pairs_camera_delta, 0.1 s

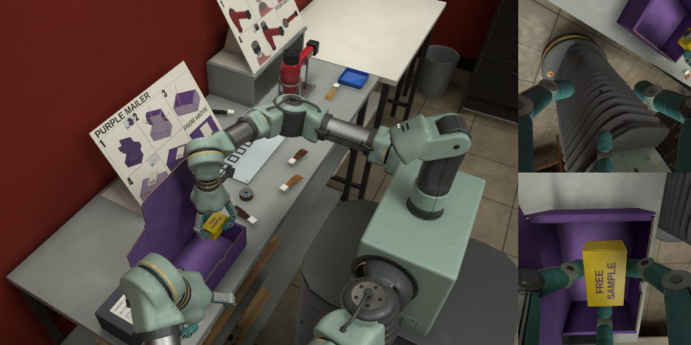R -118 134 1189, 1 73 68, 49 59 -64, 44, tips 0 -29 147, 25 15 147, -28 16 147. L -106 255 895, 21 37 90, -54 -73 43, 72, tips 0 43 146, 38 -22 147, -38 -22 147. Base. Camera 1849, 0 -71 -70

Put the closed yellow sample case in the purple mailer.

R: position x=-5 y=+13 z=+18 grip=-15 thumb thumb_x=+0 thumb_y=+6 thumb_z=-2 index index_x=-9 index_y=-7 index_z=-3 middle middle_x=+5 middle_y=-2 middle_z=-1 | L: position x=+0 y=+0 z=+0 rotation rx=-0.1 ry=+0.0 rz=+0.0 grip=-1 thumb thumb_x=+0 thumb_y=+0 thumb_z=+1 index index_x=+0 index_y=+0 index_z=+1 middle middle_x=+0 middle_y=+0 middle_z=+0 | base forward=+0 left=+0 turn_left=+0.0
